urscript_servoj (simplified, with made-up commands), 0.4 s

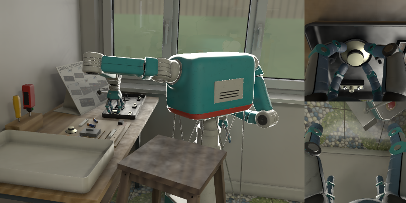R joints -31 6 -16 132 0 -97 0, 152 -253 553, -2 2 -100, 99 13 -2, 126, tips 0 -73 123, 72 0 123, 0 72 123, -72 0 123. L joints 70 86 -79 120 -93 70 58, 389 368 754, 0 0 -100, 99 13 0, 44, tips 0 29 123, 28 0 123, 0 -29 123, -29 0 123. Torso joints 314. Base. Camera -1072 1027 1291, 81 -51 -29, -52 -85 3
right: servoj([-0.5453, 0.1065, -0.2798, 2.3087, 0.0054, -1.7010, 0.0072])
right: rq_move(0)
right: set_thumb([0.000, -0.073, 0.123])
right: set_index([0.072, 0.000, 0.123])
right: set_middle([0.000, 0.072, 0.123])
right: set_ring([-0.072, 0.000, 0.123])
left: servoj([1.2134, 1.4933, -1.3841, 2.0975, -1.6309, 1.2201, 1.0105])
left: rq_move(166)
left: set_thumb([0.000, 0.029, 0.123])
left: set_index([0.028, 0.000, 0.123])
left: set_middle([0.000, -0.029, 0.123])
left: set_ring([-0.029, 0.000, 0.123])
set_torso([0.314])
set_base([0.000, 0.000, 0.0000])

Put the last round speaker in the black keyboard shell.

right: servoj([-0.5459, 0.1068, -0.2796, 2.3089, 0.0058, -1.7002, 0.0070])
left: servoj([1.2292, 1.5101, -1.3713, 2.1084, -1.6077, 1.2391, 1.0048])
left: rq_move(163)
left: set_thumb([0.000, 0.030, 0.123])
left: set_index([0.030, 0.000, 0.123])
left: set_ring([-0.030, 0.000, 0.123])
